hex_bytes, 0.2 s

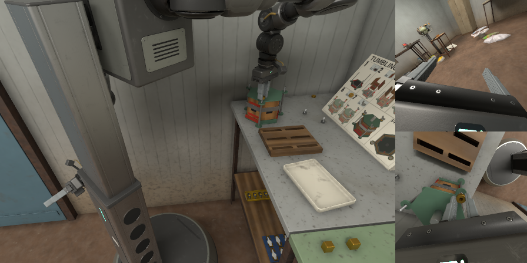R 251 419 848, 0 100 0, -79 0 -62, 21. L -589 675 542, -68 14 -72, -49 63 60, 110. Base. Camera 1422, -3 57 82, 100 5 0

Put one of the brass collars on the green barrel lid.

7FF80180E800800800FFF800800800800800800000800800800
